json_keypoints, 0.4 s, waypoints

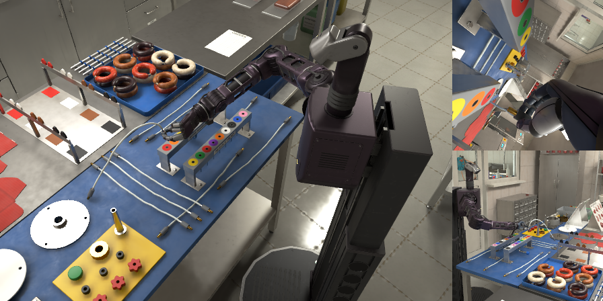R 548 -121 167, 95 20 -24, -21 98 0, 10, tips 12 28 105, 19 50 106, 5 52 105, -9 36 47, -18 36 43. Base. Camera 189 757 1077, 12 -67 -73, -98 -18 0
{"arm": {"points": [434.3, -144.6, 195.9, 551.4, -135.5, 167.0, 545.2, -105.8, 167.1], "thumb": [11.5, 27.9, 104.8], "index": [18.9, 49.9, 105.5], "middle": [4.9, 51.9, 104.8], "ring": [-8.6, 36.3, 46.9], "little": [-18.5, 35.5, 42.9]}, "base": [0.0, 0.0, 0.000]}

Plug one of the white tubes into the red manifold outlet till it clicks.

{"arm": {"points": [434.1, -156.5, 155.2, 550.6, -132.3, 136.1, 545.1, -113.1, 137.8], "thumb": [15.3, 46.9, 98.0], "index": [17.1, 36.1, 99.9], "middle": [4.6, 45.6, 102.8], "ring": [-8.7, 35.8, 46.3], "little": [-18.0, 35.1, 42.9]}, "base": [0.1, 0.2, 0.000]}
